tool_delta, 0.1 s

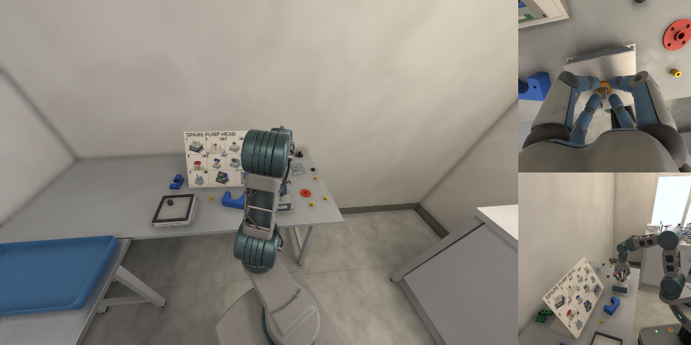R 86 600 562, 0 100 0, 62 0 -79, 28, tips 0 -23 157, 24 0 157, 0 24 158, -24 0 157. Base. Head -28 41. Camera 1555, 0 66 76, 100 0 0

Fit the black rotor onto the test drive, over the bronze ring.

R500500481500500500501t500499500i500500500r500500500
